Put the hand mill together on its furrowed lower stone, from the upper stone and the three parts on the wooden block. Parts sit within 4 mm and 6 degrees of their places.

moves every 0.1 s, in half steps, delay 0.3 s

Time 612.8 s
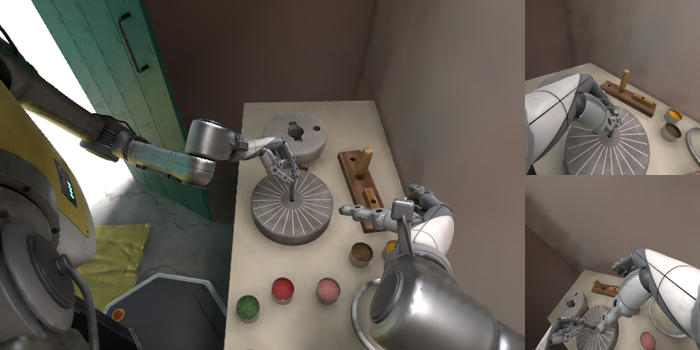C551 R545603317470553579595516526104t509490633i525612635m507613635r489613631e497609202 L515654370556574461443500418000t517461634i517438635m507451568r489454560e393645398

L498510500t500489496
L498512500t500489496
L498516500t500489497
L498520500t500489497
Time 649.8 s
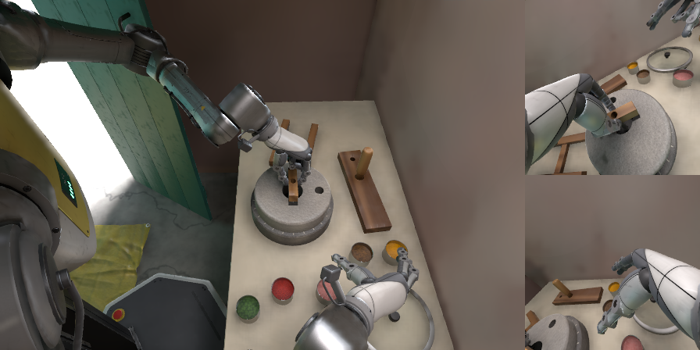C551 R549646313503557582600500496104t509490633i526612635m507613635r489544571e469628204 L516658370502598482400502502008t516467634i517434636m507451568r489454560e421605437

L496508500t500485495
L496506500t500485495
L498508500t500486496
L498510500t500486496
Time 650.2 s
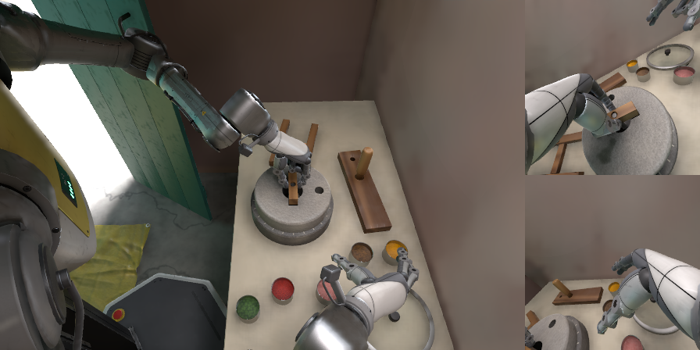C551 R549646313503557582600500496104t509490633i526612635m507613635r489544571e469628204 L516661370502598482400502502008t516467634i517434636m507451568r489454560e421607436

L498508500t500485496
L498506500t500485496
L496504500t500485496
L496502500t500485496
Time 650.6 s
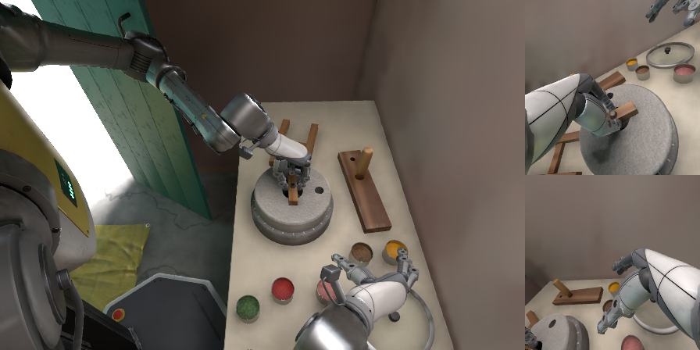C551 R549646313503557582600500496104t509490633i526612635m507613635r489544571e469628204 L516663370502598482400502502008t516467634i517434636m507451568r489454560e420609435

L498500502t500485496
Lt500485496
Lt500486496
Lt500486496
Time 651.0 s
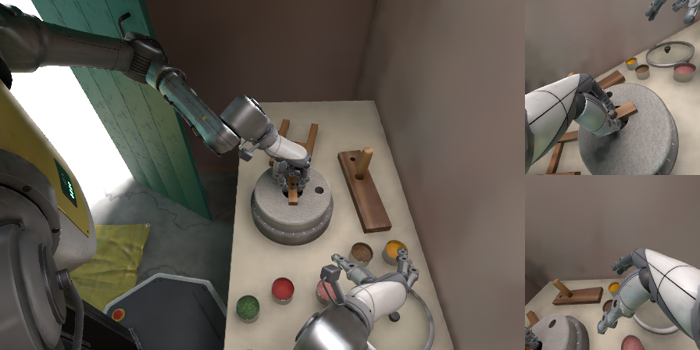C551 R549646313503557582600500496104t509490633i526612635m507613635r489544571e469628204 L516664369502598482400502502008t516467634i517434636m507451568r489454560e420610435

Lt500486496i502514495
Lt500493498i501507498
Lt500501500i500499500
hold
Lt500501500
Li500499500
Lt500501500
Lt499505500i499494500m500500501r500501501
Lt499506500m500501505r500502505
Lt500504500i500496500m500503506r500502508
Lm500501505r500502508
